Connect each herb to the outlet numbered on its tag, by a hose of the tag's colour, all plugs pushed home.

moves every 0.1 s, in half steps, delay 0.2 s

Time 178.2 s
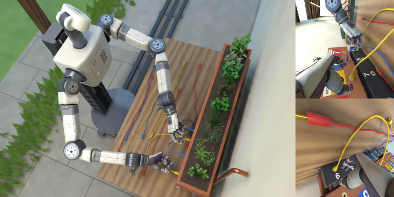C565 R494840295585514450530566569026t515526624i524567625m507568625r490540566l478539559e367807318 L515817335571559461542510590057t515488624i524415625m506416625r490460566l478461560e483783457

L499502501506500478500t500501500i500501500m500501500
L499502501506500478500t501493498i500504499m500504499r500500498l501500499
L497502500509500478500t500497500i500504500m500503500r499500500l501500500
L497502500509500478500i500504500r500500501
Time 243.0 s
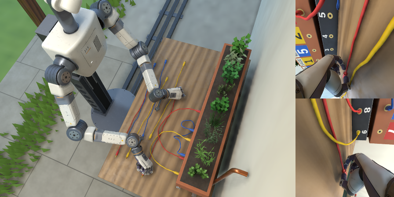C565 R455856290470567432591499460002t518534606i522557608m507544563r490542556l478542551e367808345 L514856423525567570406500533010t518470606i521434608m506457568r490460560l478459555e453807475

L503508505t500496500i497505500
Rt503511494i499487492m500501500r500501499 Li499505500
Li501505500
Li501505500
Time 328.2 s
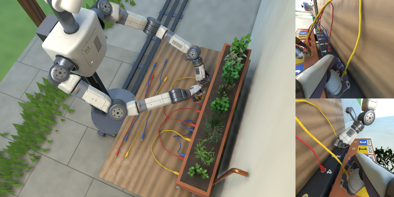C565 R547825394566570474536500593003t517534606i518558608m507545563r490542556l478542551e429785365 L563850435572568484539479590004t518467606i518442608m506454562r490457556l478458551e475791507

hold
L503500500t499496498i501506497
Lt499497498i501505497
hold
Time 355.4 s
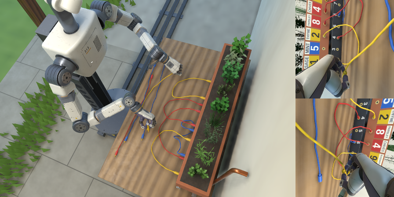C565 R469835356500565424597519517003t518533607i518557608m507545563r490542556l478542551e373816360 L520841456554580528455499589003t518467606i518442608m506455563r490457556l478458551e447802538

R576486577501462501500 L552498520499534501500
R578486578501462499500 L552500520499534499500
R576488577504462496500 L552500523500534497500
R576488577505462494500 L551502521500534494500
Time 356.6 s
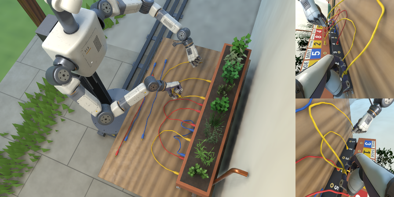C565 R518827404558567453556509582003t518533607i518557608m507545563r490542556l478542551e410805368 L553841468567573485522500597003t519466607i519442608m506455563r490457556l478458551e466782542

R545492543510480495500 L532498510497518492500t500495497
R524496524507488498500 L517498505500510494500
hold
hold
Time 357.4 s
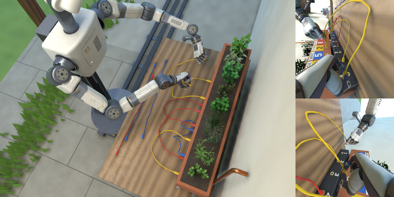C565 R531825417568567471540500592003t518533607i518557608m507545563r490542556l478542551e418799370 L562840470568567471539500592004t520467607i518443608m506454562r490457556l478458551e469785535

R500502500
hold
hold
hold
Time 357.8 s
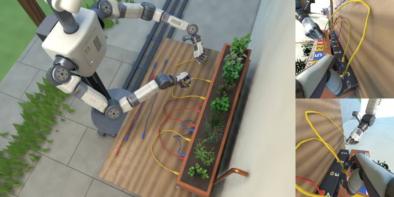C565 R531825417568567471540500592003t518533607i518557608m507545563r490542556l478542551e418799370 L562840470568567471539500592004t520467607i518443608m506454562r490457556l478458551e469785535

hold
R498500496 L498500496t499495497 B500501500
R498500490 L498500490500502500500 B500503501
R496500486 L498500485 B500505502
R495500482 L498500482 B500507503
R490500478 L493502478 B499509503
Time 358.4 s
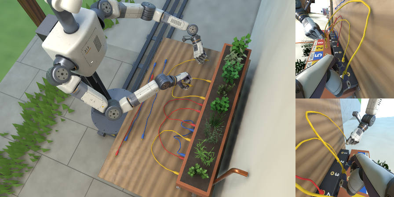C565 R531825416568567471540500592003t518533607i518557608m507545563r490542556l478542551e418799370 L562840470568567471539500592003t519467607i518442608m506454562r490457556l478458551e469785535

R489500474500502500500 L491500471500502500500 B499510504
R487500470 L490500467 B501511504
R488500465500502500500t501511495i503488492r500501500 L492500464500502500500 B501513505
R489502461500502500500 L491502459500502500500 B499514505
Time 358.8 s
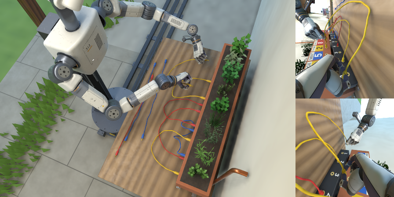C565 R531825417569567471539500592003t518533607i518557608m507545563r490542556l478542551e418800370 L561840470568567471539500592003t519467607i518442608m506454562r490457556l478458551e470786539

R485500463500502500500 L488500460500502500500 B499515505
R482496460 L486498458499502499500e508500488 B501515506
R483498456500504500500 L488498454499504499500 B501516506
R485502454 L490502451 B500516506
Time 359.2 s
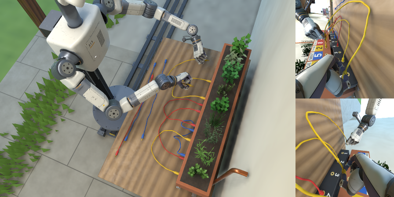C565 R531826417569567471539500592003t518533607i518557608m507545563r490543556l478542551e418800371 L562841470568567471539500592003t519467607i518442608m506454562r490457556l478458551e471787543

R483502456 L488502454 B500516506
R482498457500502500500 L486498455500502500500t498495497i501506497 B500517506
R482500460 L486498455500504500500 B501516506
R484500461500504500500 L488500457 B501515506
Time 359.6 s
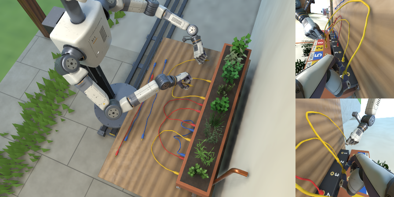C565 R531825417569567471539500592003t518533607i518557608m507545563r490543556l478542551e418800372 L562841470569567471539500592003t519467607i518442608m506454562r490457556l478458551e475787549

R486502458 L489500458 B500514505
R485500463 L488500460500502500500 B500514505
R486498468500502500500 L487498467 B501513505
R487500472 L490500472500502500500 B501511504
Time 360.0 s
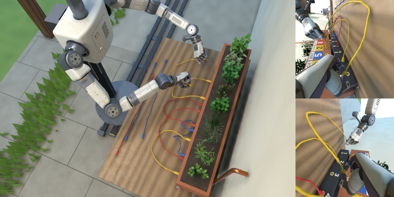C565 R531826417568567471539500592003t518533607i518557608m507545563r490543556l478542551e417800373 L562841470569567471539500592003t517466606i518442608m506454562r490457556l478458551e476788552

R490502475 L494500473 B501509503
R490500478 L494500476500502500500 B500508503
R492500482 L493498481 B500506503
R494500489 L494498489e507494498 B501504502
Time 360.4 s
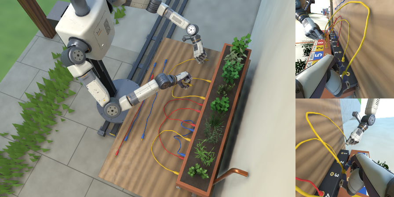C565 R531825417568567471539500592003t518533607i518557608m507545563r490543556l478542551e417799373 L562840470569567471539500592003t517466606i518442608m506454562r490457556l478458551e479789555

R498500493500502500500 L500500494 B500503501
hold
hold
hold
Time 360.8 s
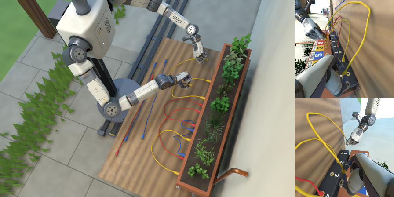C565 R531826417568567471539500592003t518533607i518557608m507545563r490543556l478542551e417799374 L562840471569567471539500592003t517466606i518442608m506454562r490457556l478458551e480788557

L499500499
hold
hold
hold
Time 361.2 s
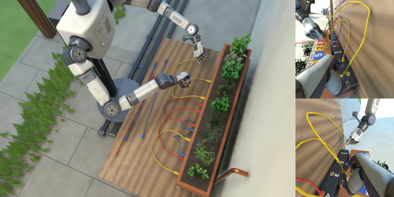C565 R531825417568567471539500592003t518533607i518557608m507545563r490543556l478542551e417799374 L562840470569567471539500592003t517466606i518442608m506454562r490457556l478458551e480788556

hold
R511494512 L498502490504500498500
R523488528 L495506479508500497500
R542482552 L491510465512500495500
R558482568 L492514458517500493500
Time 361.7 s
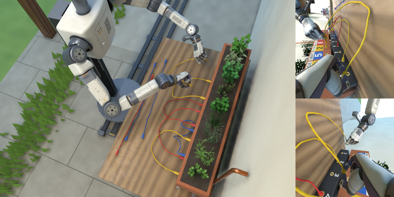C565 R532825418568567471539500592003t518533607i518557608m507545563r490543556l478542551e418799374 L562841470569567472539499592003t517466606i518442608m506454562r490457556l478458551e480788556

R565486580 L499524462518500492500
R568496577 L510532471518500492500
R568508556 L519534479515500495500
R568514529 L525526484508500497500t501494497i502508496
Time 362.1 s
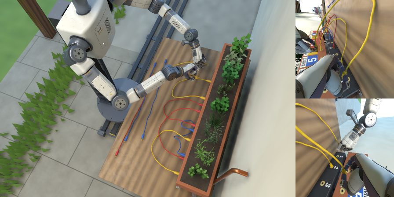C565 R544822433568567471539500592003t518533607i518557608m507545563r490543556l478542551e434796389 L561845462572566480539485591003t517466606i518442608m506454562r490457556l478458551e484787549

R553516507 L521518489504500498500t500496498i501507497
R537510495 L515508492
R517506493 L510502495
hold
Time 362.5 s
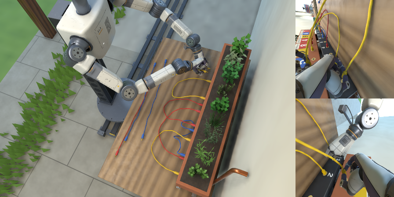C565 R556824439568567471539500592003t518533607i518557608m507545563r490543556l478542551e441792397 L565850459574565484538479590003t517467606i519442608m506454562r490457556l478458551e485787542

hold
hold
hold
hold
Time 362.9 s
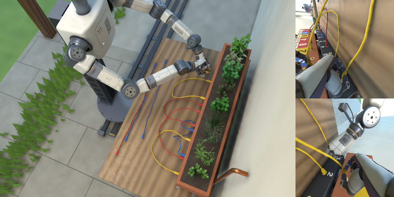C565 R558825438568567471539500592003t518533607i518557608m507545563r490543556l478542551e443791397 L566850459574565484538479590003t517467607i518442609m506454562r490457556l478458551e485787540

R514498494502498504500 L511500494505500510500
R526498489503498508500 L525502487508498518500
R530498487503498508500 L530500484507498517500t501495497i502507496
R522504490 L522502487505498512500
R514500494 L514500494t500495498
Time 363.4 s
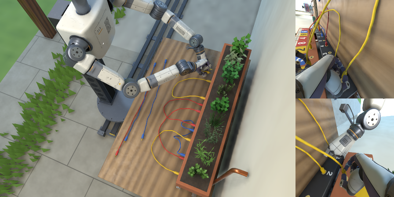C565 R561824437567569472539500592003t518533607i518557608m507545563r490543556l478542551e445788398 L568850458570570486539479590003t517467607i518442609m506454562r490457556l478458551e487786535

R507498498 L505498497
R503498500 L504498498
R504500498 L507500498t500494497i500508496
R504502498 Lt501492496i501509495
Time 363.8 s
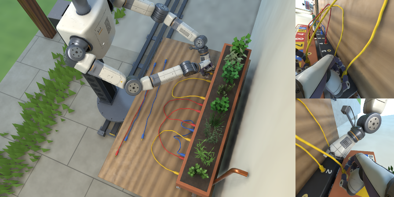C565 R564825436566571473538500592003t518533607i518557608m507545563r490543556l478542551e448785400 L571850456566574488540479589003t517467607i520442608m506454562r490457556l478458551e489784527

Lt501491495i501510494
Lt500490495i502511493
Lt500489495i502512493
hold
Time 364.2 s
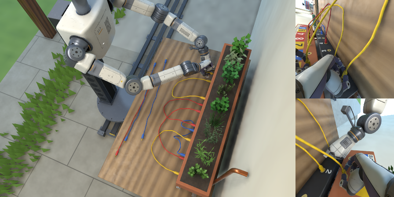C565 R565825435566571473538500592003t518533607i518557608m507545563r490543556l478542551e449784400 L572851456566574488540479589003t518467606i519442608m506454562r490457556l478458551e489783527

hold
hold
R500502497
hold
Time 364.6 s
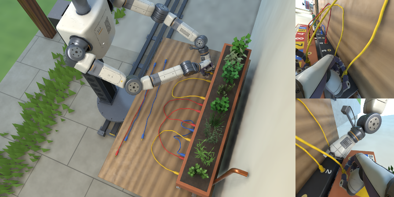C565 R565825436566571473538500592003t518533607i518557608m507545563r490543556l478542551e449784400 L572850456566574488540479590003t518467606i520443608m506454562r490457556l478458551e489783527

hold
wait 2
R504500498 L504500498
R505500497 L507500498
hold
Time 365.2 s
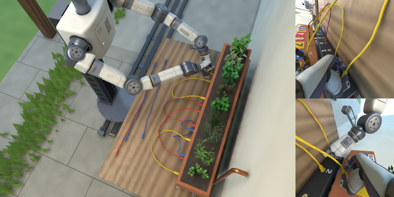C565 R564825435566571473538500592003t518533607i519557608m507545563r490543556l478542551e448785400 L572850456566574488540479590003t518466606i520443608m506454562r490457556l478458551e489783527

hold
hold
R504502496
hold
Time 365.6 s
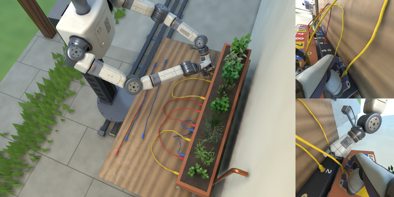C565 R565825435566571473538500592003t518533607i519557608m507545563r490543556l478542551e449784400 L572850456566574488540479589003t518466606i520443608m506454562r490457556l478458551e489783526

hold
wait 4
L504500498
hold
L503500500
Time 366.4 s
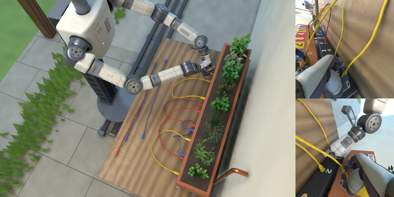C565 R565825435566570473538500593003t518533607i519557608m507545563r490543556l478542551e449784400 L572850456566574488540479589003t518466606i520443608m506454562r490457556l478458551e489783527

hold
hold
hold
hold
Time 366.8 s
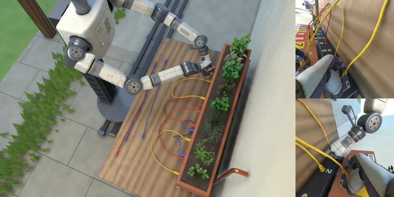C565 R565825435566571473538500593003t518533607i519557608m507545563r490543556l478542551e449784400 L572850456566574488540479589003t518466606i520443608m506454562r490457556l478458551e489783527

L497500500
L493500502t502489495
L492502503t502491496i500511494
L495502503t502495498i500507496
L499502501t501496498i500506496
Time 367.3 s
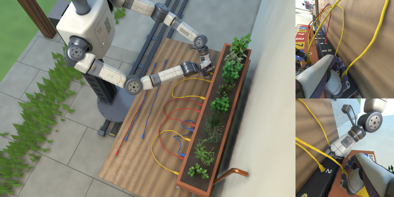C565 R565825435566571473538500593003t518533607i519557608m507545563r490543556l478542551e449784400 L571850456566574488539479590003t517466606i520443608m506454562r490457556l478458551e489784529

L503500503
L504500501
L506500500
L505502497
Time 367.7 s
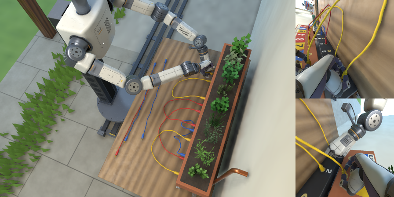C565 R565825435566571473538500593003t518533607i519557608m507545563r490543556l478542551e449784400 L570850457566574488540479589003t519467607i519443608m506454562r490457556l478458551e489784530

L505500497
L503500497
hold
hold
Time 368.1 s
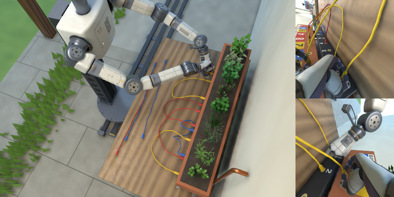C565 R565825435566571473538500593003t518533607i519557608m507545563r490543556l478542551e449784400 L571850457566574488540479590003t519467607i519442608m506454562r490457556l478458551e489784528

hold
L501502499
L501504499
hold
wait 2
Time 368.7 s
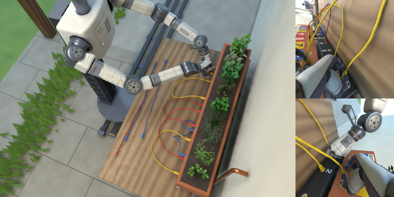C565 R565825435566571473538500593003t518533607i519557608m507545563r490543556l478542551e449784400 L572850456566574488540479590003t519467607i519442608m506454562r490457556l478458551e489784528

L503500500
L504500498
L505500497
hold
Lt499494497i501507496
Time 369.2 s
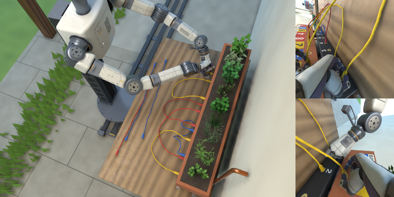C565 R565825435566571473538500593003t518533607i519557608m507545563r490543556l478542551e449784400 L572851456566574488540479590003t519467607i519443608m506454562r490457556l478458551e489783527

Lt499493497i502508496
Lt499492496i502509495
Lt499491495i502511494
Lt500492496i501510495
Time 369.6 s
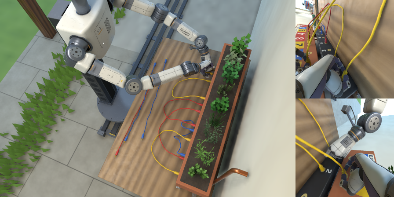C565 R565825435566571473538500593003t518533607i519557608m507545563r490543556l478542551e449784400 L572850456566574488539479590003t519467606i519442608m506454562r490457556l478458551e489783527

Lt499496498i500506497
Lt499494497i501508496
Lt499495498i501507496
Rt500512493i502488493 L506500500t500494497i502508495
